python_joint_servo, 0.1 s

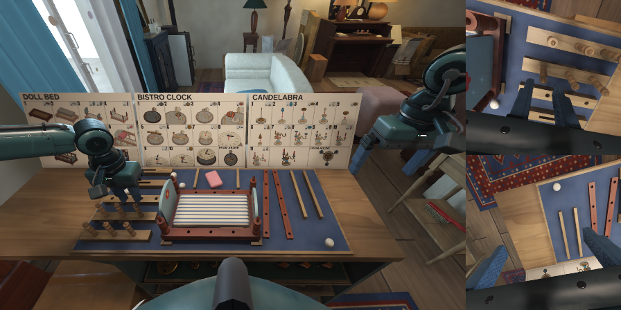R joints 130 67 -123 112 -75 89 -139, 401 -331 265, 0 -1 -100, 2 100 -1, 110. L joints 107 59 -123 110 92 -70 48, 422 286 128, 0 0 -100, 1 100 0, 28. Torso joints 482. Base. Head 0 41. Camera 113 0 558, 75 0 -66, 0 -100 0
right.servo_j([2.266, 1.178, -2.150, 1.959, -1.315, 1.554, -2.419])
right.gripper.move(0.110)
left.servo_j([1.868, 1.023, -2.146, 1.926, 1.609, -1.218, 0.843])
left.gripper.move(0.028)
torso.move(0.482)
base.move(0.000, 0.000, 0.000)
head.move(-0.001, 0.721)

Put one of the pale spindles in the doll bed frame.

left.servo_j([1.860, 1.020, -2.148, 1.926, 1.601, -1.209, 0.849])
head.move(-0.003, 0.719)
